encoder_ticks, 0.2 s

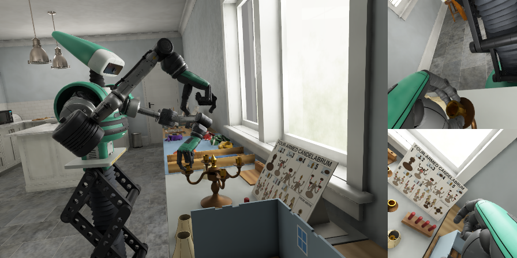R joints 47 70 -10 115 77 -95 20, 435 -334 463, -1 0 -100, 98 18 -1, 40, tips 15 9 117, 15 85 118, 6 43 74, -10 40 66, -22 39 59. L joints 67 15 -76 80 102 -88 -83, 374 -52 198, 0 0 -100, 81 59 0, 22, tips 16 -28 124, 24 -64 125, 6 -65 125, -10 -41 56, -22 -41 52. Torso joints 359. Base. Camera 396 -1133 538, 2 99 -16, 100 -3 -8
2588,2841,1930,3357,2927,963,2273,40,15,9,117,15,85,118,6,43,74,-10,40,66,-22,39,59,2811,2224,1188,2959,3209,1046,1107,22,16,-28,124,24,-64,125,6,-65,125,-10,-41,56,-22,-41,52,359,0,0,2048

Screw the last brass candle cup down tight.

2586,2841,1931,3356,2927,965,2272,41,15,9,117,15,84,118,6,44,73,-10,40,66,-21,39,59,2847,2124,1156,2835,3217,905,872,6,14,-36,123,23,-59,124,6,-61,124,-11,-43,56,-21,-41,52,360,0,0,2048
